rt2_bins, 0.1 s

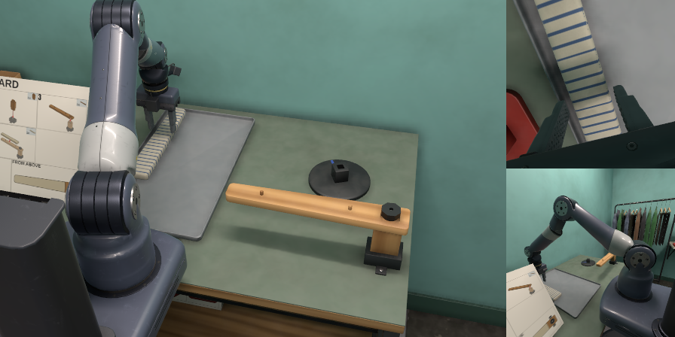R 616 139 51, 0 0 -100, -2 -100 0, 56. Base. Camera -606 -467 1008, 74 21 -64, 25 -97 -2

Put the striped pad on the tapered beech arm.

0 127 129 122 128 128 128 126 128 128 128
